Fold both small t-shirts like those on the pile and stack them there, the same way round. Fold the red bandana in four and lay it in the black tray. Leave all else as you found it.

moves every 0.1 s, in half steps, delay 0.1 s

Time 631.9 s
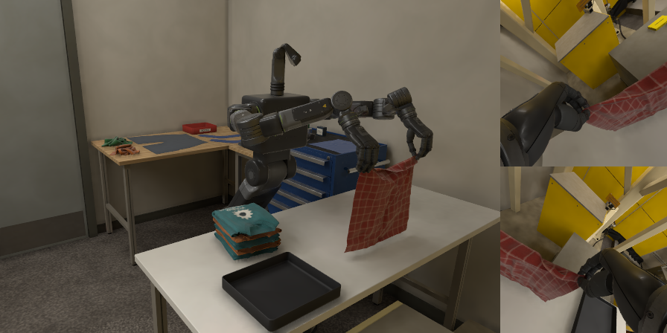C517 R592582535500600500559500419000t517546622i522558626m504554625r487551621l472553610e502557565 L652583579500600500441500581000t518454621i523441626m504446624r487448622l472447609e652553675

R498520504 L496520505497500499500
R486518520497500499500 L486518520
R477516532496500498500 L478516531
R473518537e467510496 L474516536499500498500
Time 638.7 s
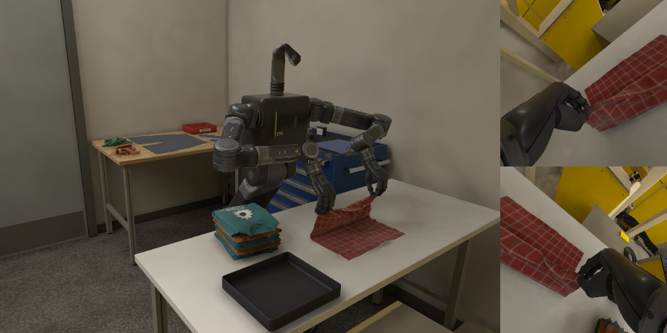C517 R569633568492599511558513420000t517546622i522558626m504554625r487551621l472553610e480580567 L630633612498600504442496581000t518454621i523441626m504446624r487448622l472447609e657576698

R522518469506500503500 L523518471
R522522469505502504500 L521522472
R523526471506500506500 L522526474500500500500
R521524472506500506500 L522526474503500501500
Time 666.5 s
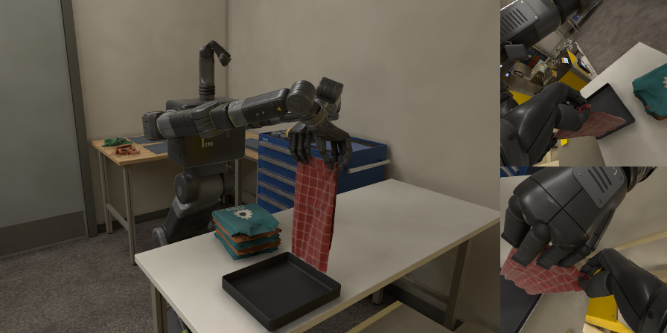C517 R556569500514597481581500559000t516546622i521558626m504555624r488552622l472554609e468542530 L538570524505600493580500559000t517453620i522440625m505441624r488445622l472443609e572544612

hold
hold
hold
hold
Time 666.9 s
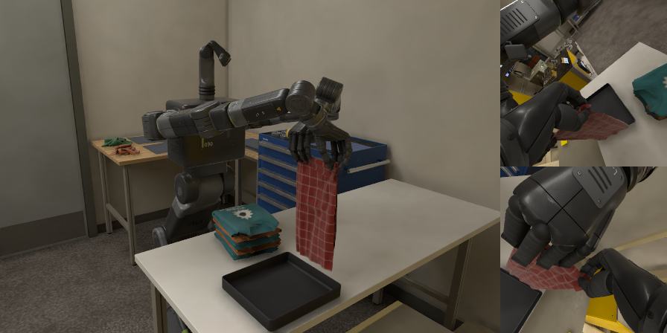C517 R556569500514597481581500559000t516546622i521558626m504555624r488552622l472554609e468542530 L538570524505600493580500559000t517453620i522440625m505441624r488445622l472443609e572544612

hold
hold
hold
hold
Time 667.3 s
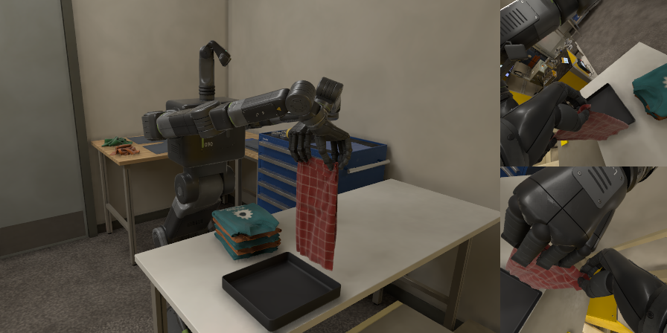C517 R556569500514597481581500559000t516546622i521558626m504555624r488552622l472554609e468542530 L538570524505600493580500559000t517453620i522440625m505441624r488445622l472443609e572544612

hold
hold
hold
hold
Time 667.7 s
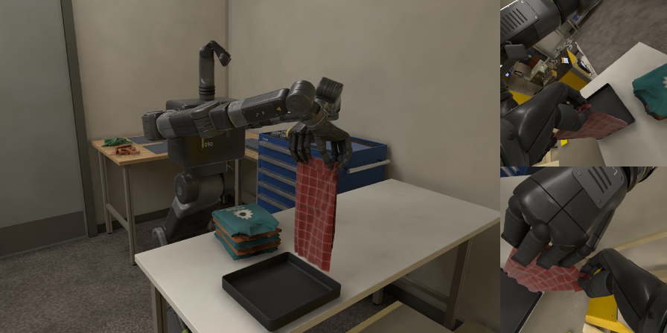C517 R556569500514597481581500559000t516546622i521558626m504555624r488552622l472554609e468542530 L538570524505600493580500559000t517453620i522440625m505441624r488445622l472443609e572544612

hold
hold
hold
R490506499 L492506498
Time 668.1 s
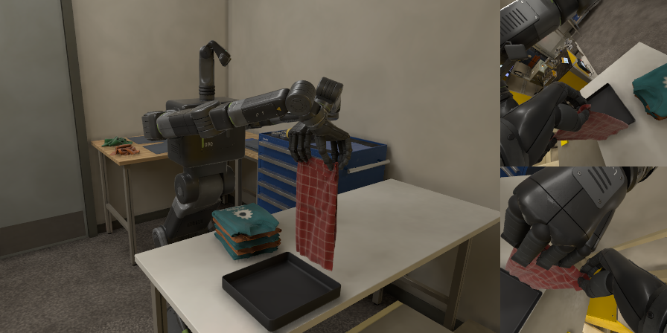C517 R556569500514597481581500559000t516546622i521558626m504555624r488552622l472554609e468542530 L538570524505600493580500559000t517453620i522440625m505441624r488445622l472443609e572544612

R486516496 L488516495
R482526492 L484526493
R482530492 L483528491500502500500
R479530491 L481530490
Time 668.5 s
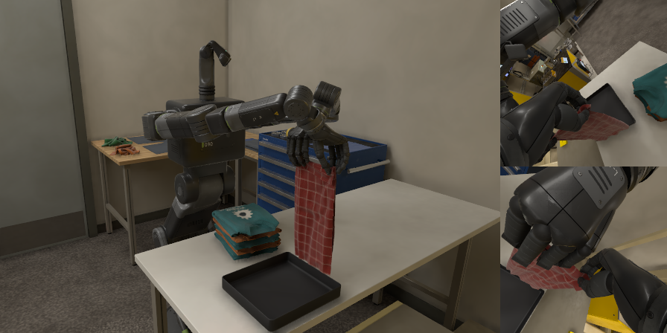C517 R554574498514597480581500559000t516546622i521558626m504555624r488552622l472554609e463546525 L536574523505600493581500559000t517453620i522440625m505442624r488445622l472443609e572546611

R479532491 L479530491
R476534491 L477534492
R473536490 L475534489
R472534488 L472534488
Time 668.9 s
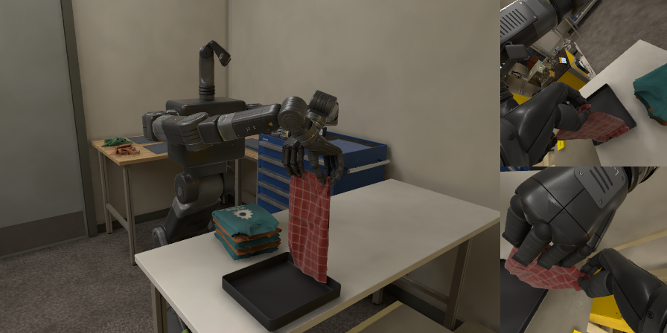C517 R551580497514597480581500559000t516546622i521558626m504555624r488552622l472554609e459550521 L533580521505600493581500559000t517453620i522440625m505442624r488445622l472443609e571549609

R469534486 L469534486
R468532484 L468532484e488508484
R464530481 L465530483
R464528481 L464528481
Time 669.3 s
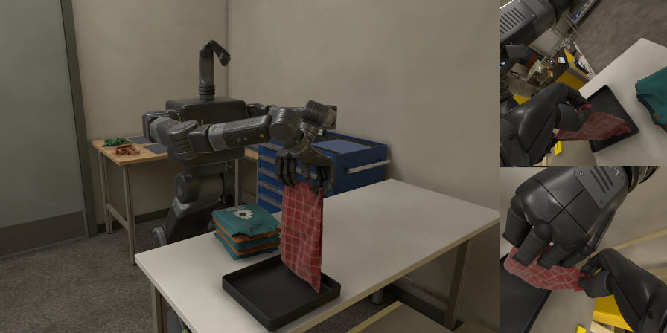C517 R544588493514597480581500559000t516546622i521558626m504555624r488552622l472554609e451556516 L526588517505600493581500559000t517453620i522440625m505442624r488445622l472443609e569551605

R463530480 L466530480
R466530480 L466528480
R467530482 L468528481
R469528483 L469528483
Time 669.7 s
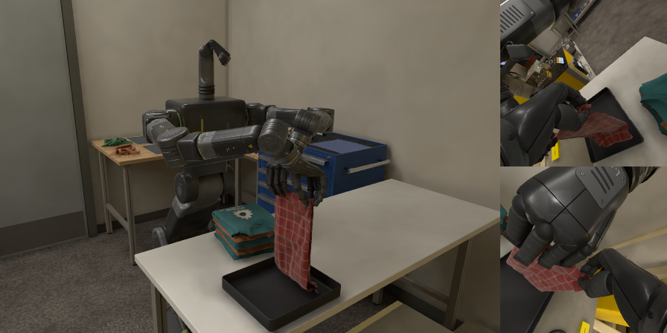C517 R537594489514597481581500559000t516546622i521558626m504555624r488552622l472554609e444561513 L519594513505600493581500559000t517453620i522440625m505442624r488445622l472443609e565554600

R469528483 L469528483
R472526484e477512492 L472528484
R475528484e480510493 L475528484e480510481
R478524485 L479524487
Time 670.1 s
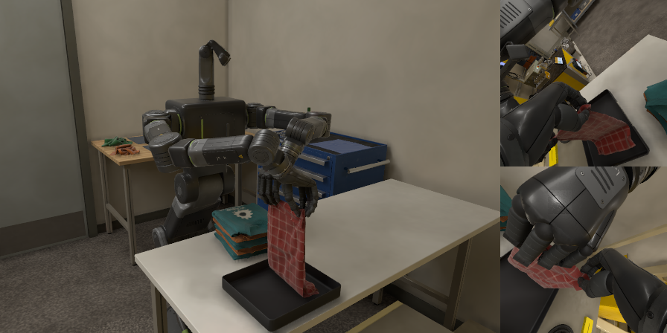C517 R532600485514597480581500559000t516546622i521558626m504555624r488552622l472554609e439564511 L514601509505600493581500559000t517453620i522440625m505442624r488445622l472443609e562557596

R479522487 L480518489
R482520489 L482520489
R486518492 L485518490
R490510494 L491510496
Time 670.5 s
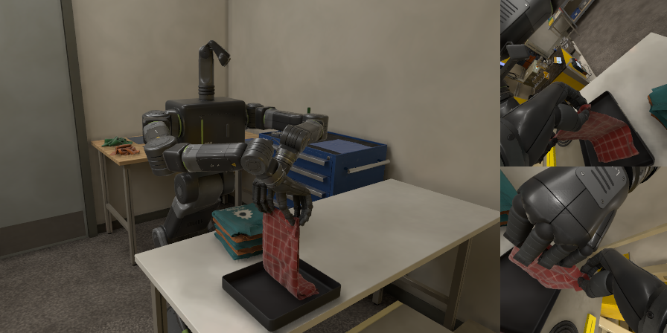C517 R529604482514597481580500559000t516546622i521558626m504555624r488552622l472554609e437566510 L511604507505600493581500559000t517453620i522440625m505442624r488445622l472443609e559558594

hold
hold
hold
hold
hold
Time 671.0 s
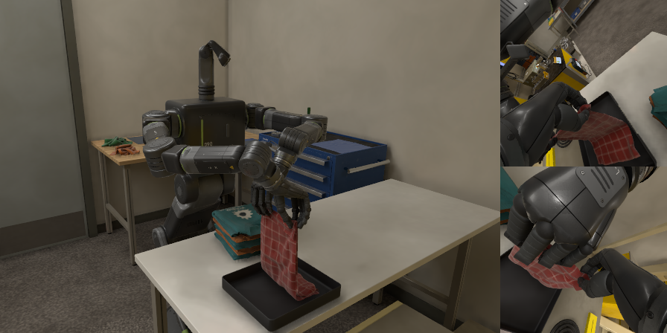C517 R528605481514597481581500559000t516546622i521558626m504555624r488552622l472554609e436566510 L510605506505600493581500559000t517453620i522440625m505442624r488445622l472443609e558559593

hold
R502498503 L502498503
R504498502
hold
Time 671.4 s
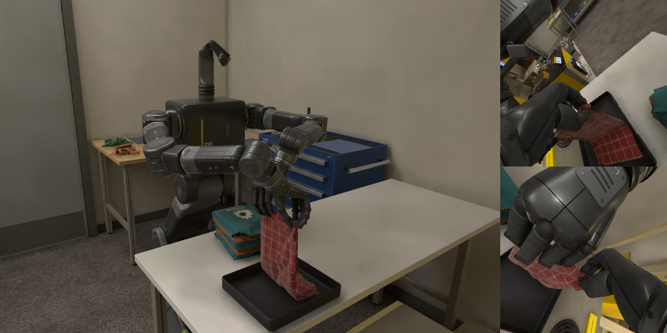C517 R528606481514597481581500559000t516546622i521558626m504555624r488552622l472554609e437566510 L510606506505600493581500559000t517453620i522440625m505442624r488445622l472443609e559559593

hold
hold
R496500500 L496500500
R494506497 L491504496
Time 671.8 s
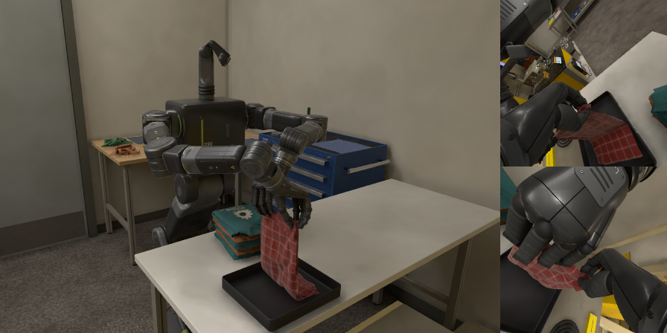C517 R528606481514597481581500559000t516546622i521558626m504555624r488552622l472554609e437566510 L510606506505600493581500559000t517453620i522440625m505441624r488445622l472443609e559559593

R490510494 L489508493
R489512493 L489510493
R489512493 L489512493
R489514493 L486512492
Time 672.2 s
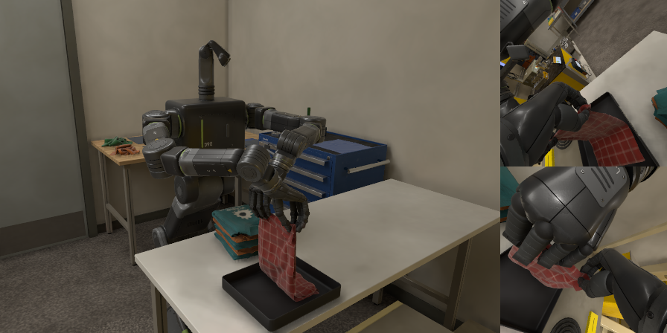C517 R526608479514597481581500559000t516546622i521558626m504555624r488552622l472554609e435568510 L508608504505600493581500559000t517453620i522440625m505441624r488445622l472443609e556561591

R489514493 L485512490
R488514491 L485514490
R487514489 L485516490
R484516488 L484516488
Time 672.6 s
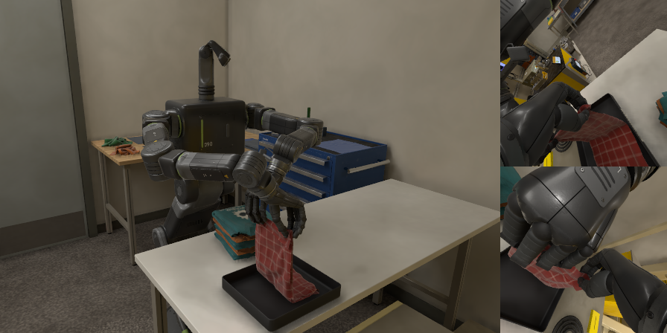C517 R524612477514597481581500559000t516546622i521558626m504555624r488552622l472554609e434570510 L505611501505600493581500559000t517453620i522440625m505441624r488445622l472443609e553563589

R485518490 L484516488
R485518490 L484516488
R485518490 L485518490
R485518490 L484518488
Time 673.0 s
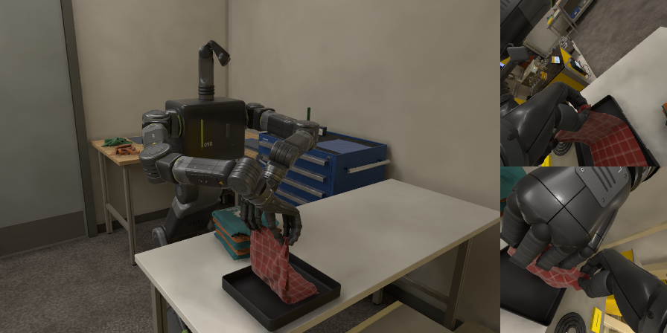C517 R520616474514597481581500559000t516546622i521558626m504555624r488552622l472554609e433572510 L502615498505600493581500559000t517453620i522440625m505441624r488445622l472443609e549565586

R485518490 L482518489
R485518490 L484518488
R485518490 L485520490
R485518490 L485520490
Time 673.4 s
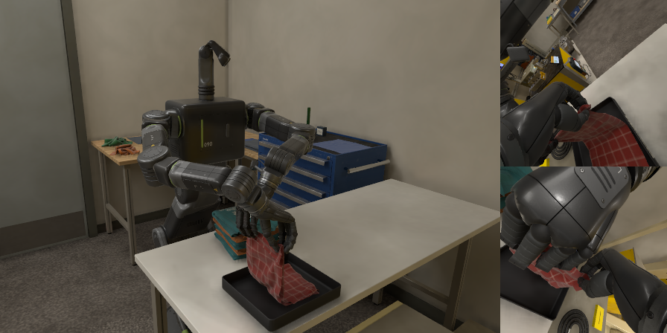C517 R517620472514597481581500559000t516546622i521558626m504555624r488552622l472554609e432574510 L499620495505600493581500559000t517453620i522440625m505441624r488445622l472443609e544568583

R485518490 L486518492
R486518492 L486518492
R487518494 L484518493
R489516493 L486518492
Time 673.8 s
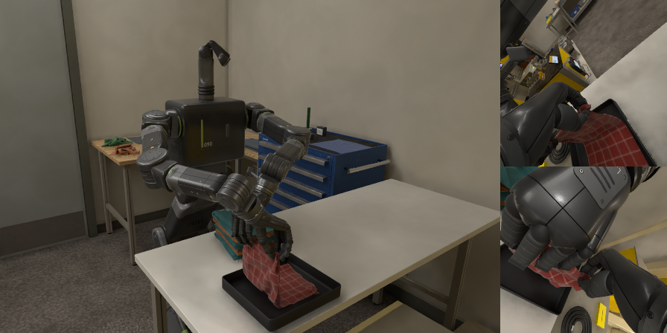C517 R515624470514597481581500559000t516546622i521558626m504555624r488552622l472554609e431575510 L496623493505600493581500559000t517453620i522440625m505441624r488445622l472443609e541570582

R489516493 L487516494e478504490
R489514493 L490514494
R490514494 L490514494
R490512494 L491514496
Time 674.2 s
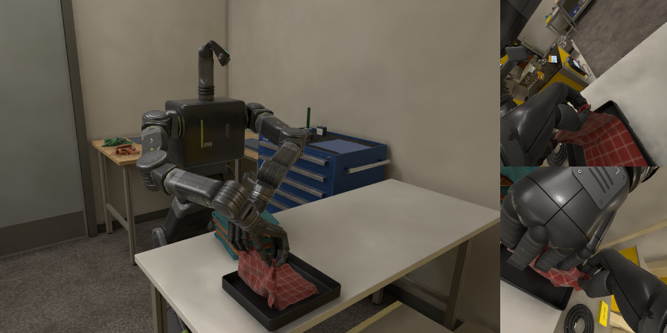C517 R512627467514597481581500559000t516546622i521558626m504555624r488552622l472554609e431577510 L493627491505600493581500559000t517453620i522440625m505441624r488445622l472443609e536571580

R492512498 L491512496
R492510498 L492510498
hold
R498500501
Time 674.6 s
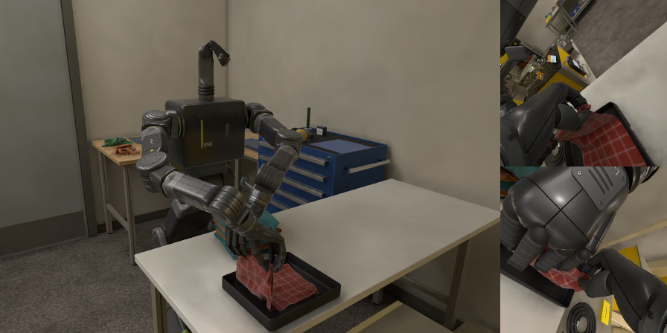C517 R511630466514597481581500559000t516546622i521558626m504555624r488552622l472554609e431578511 L492630490505600493581500559000t517453620i522440625m505441624r488445622l472443609e534573579

hold
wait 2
R498494501 L496494500
R495492499 L495492499
R491488496 L491490496
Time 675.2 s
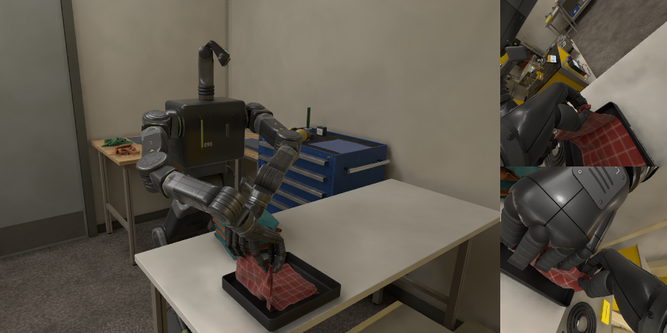C517 R511630466514597481581500559000t516546622i521558626m504555624r488552622l472554609e431578511 L491630490505600493581500559000t517453620i522440625m505441624r488445622l472443609e533573579

R491488496 L491490496
R491488496 L489488497
R490488494e497488499 L491486496
R490486494 L490486494
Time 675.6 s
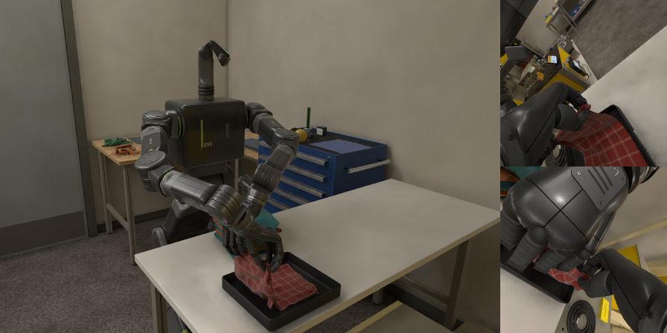C517 R509628464514597481581500559000t516546622i521558626m504555624r488552622l472554609e430577510 L490628488505600493581500559000t517453620i522440625m505441624r488445622l472443609e530572577

R488486495 L490488494
R488488495 L488488495
R489488493 L488488495
R490486494 L488486495
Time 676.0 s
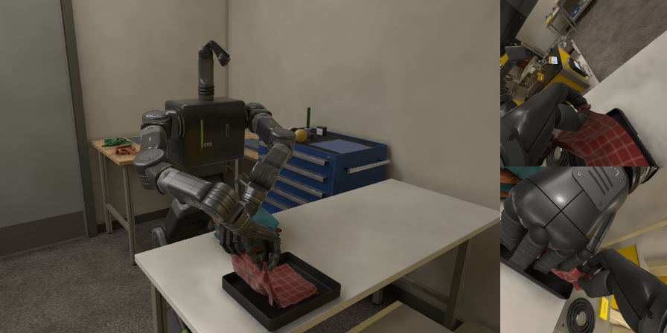C517 R506626462514597481580500559000t516546622i521558626m504555624r488552622l472554609e429575510 L487626486505600493581500559000t517453620i522440625m505442624r488445622l472443609e526571576

R491488496 L491488496
R492490498 L494488497
R494492497 L493490500
R496492500
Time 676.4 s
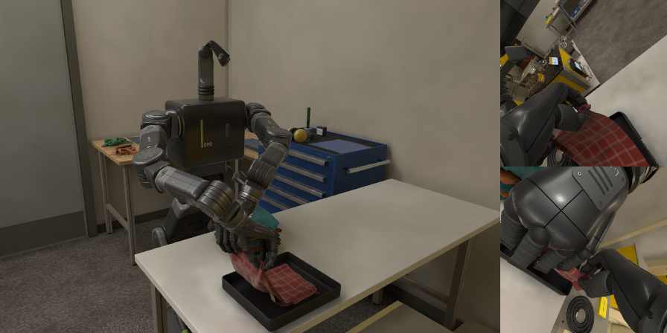C517 R505624461514597481581500559000t516546622i521558626m504555624r488552622l472554609e428574509 L485624485505600493581500559000t517453620i522440625m505441624r488445622l472443609e523570575

hold
hold
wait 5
R499496503 L500496504
R496494500 L497494502
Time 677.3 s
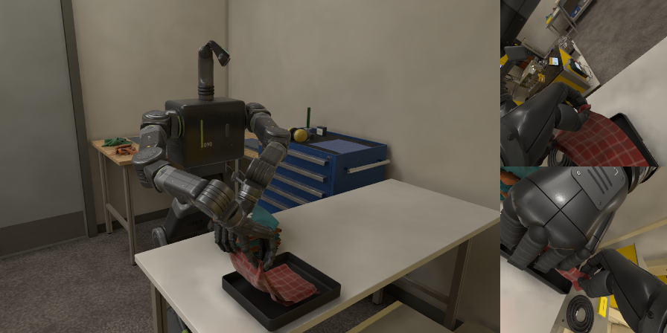C517 R504624461514597481581500559000t516546622i521558626m504555624r488552622l472554609e428574509 L485624484505600493581500559000t517453620i522440625m505441624r488445622l472443609e522570575

R495492499 L496492500
R492492498 L493490500
R492492498 L496490500
R493490495 L496490500
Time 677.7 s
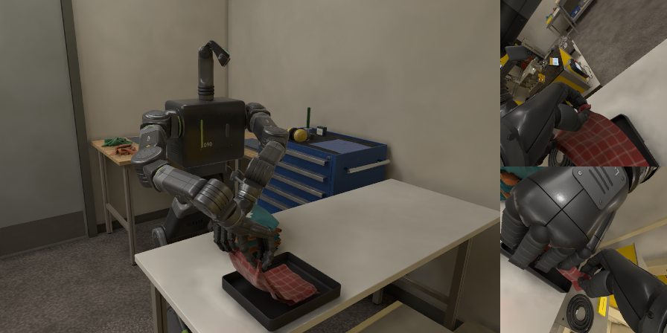C517 R503623459514597481581500559000t516546622i521558626m504555624r488552622l472554609e428574509 L484623483505600493581500559000t517453620i522440625m505441624r488445622l472443609e520569574

R494490497 L496492500
R496492500 L496494500
hold
R499496503
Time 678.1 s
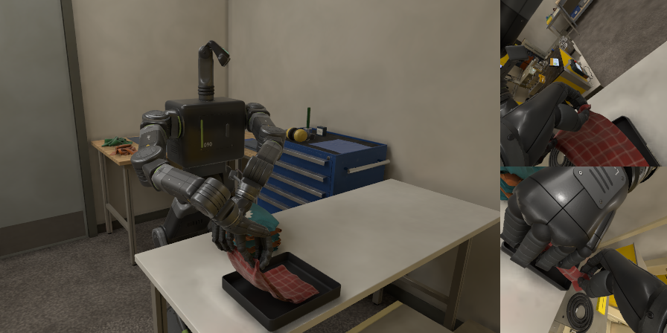C517 R502622458514597481581500559000t516546622i521558626m504555624r488552622l472554609e428573509 L483622483505600493581500559000t517453620i522440625m505442624r488445622l472443609e518568574

hold
L501496506
hold
hold
hold
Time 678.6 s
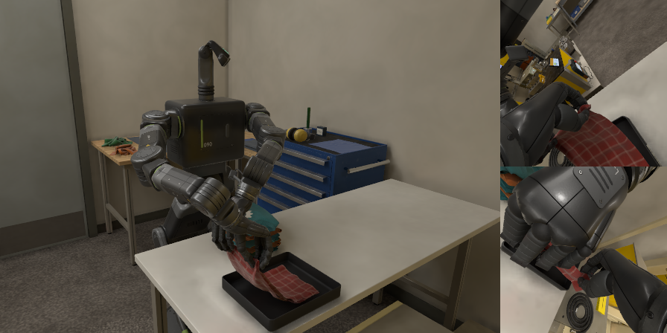C517 R502622458514597481581500559000t516546622i521558626m504555624r488552622l472554609e428573509 L483622483505600493581500559000t517453620i522440625m505441624r488445622l472443609e518568574

R504500507 L504500507
R508504509 L508504509
R511508512 L512508514
R512510514 L511510515
